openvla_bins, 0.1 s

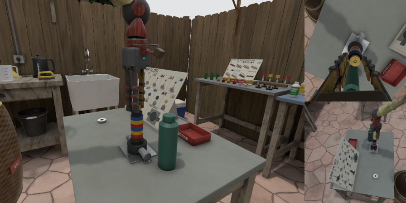R -52 8 544, -2 96 27, 47 -23 85, 38. Base. Camera 338, 2 -96 -27

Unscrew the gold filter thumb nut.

128 128 128 127 168 140 73 128 128 128
